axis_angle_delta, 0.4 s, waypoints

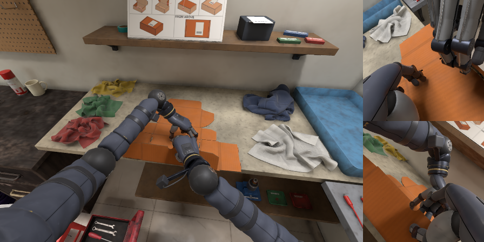R 482 76 894, 45 21 -87, 79 36 50, 14, tips 23 30 122, 22 61 123, 6 57 120, -10 40 61, -21 40 55. L 569 71 840, -19 -2 -98, 2 100 -3, 80, tips 8 1 124, 24 -93 125, 4 -95 125, -10 -40 66, -22 -39 60. Base. Head 8 44. Camera 128 12 1394, 72 10 -69, 14 -99 0

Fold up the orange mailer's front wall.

right position: 1.4 -0.2 -0.4; rotation: 0.19 -0.92 -0.34 1.7; gripper: 0.0; thumb: -0.4 1.8 -0.4; index: 0.0 -0.8 -0.1; middle: 0.0 -0.2 0.2; ring: 0.0 0.0 -0.2; little: 0.0 0.0 -0.2
left position: -0.4 0.1 -1.4; rotation: -0.04 1.00 0.04 1.3; gripper: 5.4; thumb: 0.8 -1.8 0.2; index: 0.0 0.8 0.1; middle: 0.2 1.0 0.0; ring: 0.0 -0.1 -0.3; little: 0.0 0.0 -0.2
base: 0.0 0.0 0.0
